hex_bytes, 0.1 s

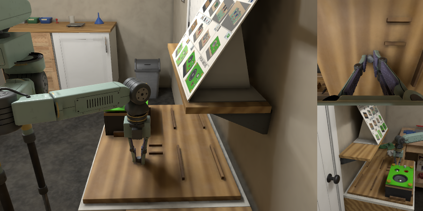R -67 552 736, 0 100 0, 100 0 4, 16. Base. Camera 590, 0 44 90, 100 0 0

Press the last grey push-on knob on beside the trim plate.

800800800800800800FFF800800800
